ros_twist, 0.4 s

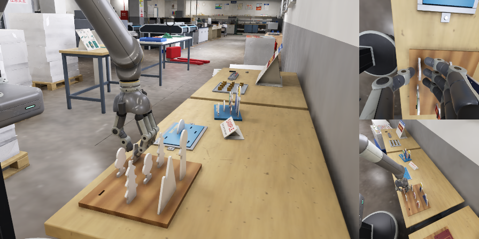R 480 180 62, 6 0 -100, 100 4 6, 19, tips 0 -22 175, 30 21 178, 0 20 178, -30 21 178. Camera 901 -547 439, -34 88 -33, 93 36 2

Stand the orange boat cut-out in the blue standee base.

twist: {linear: {x: 0.002, y: 0.000, z: -0.004}, angular: {x: 0.00, y: 0.00, z: 0.00}}
gripper: {position: 0.015}
thumb: {thumb_x: 0.000, thumb_y: 0.008, thumb_z: 0.002}
index: {index_x: 0.000, index_y: 0.000, index_z: 0.000}
middle: {middle_x: 0.000, middle_y: -0.004, middle_z: 0.002}
ring: {ring_x: 0.000, ring_y: 0.000, ring_z: 0.000}
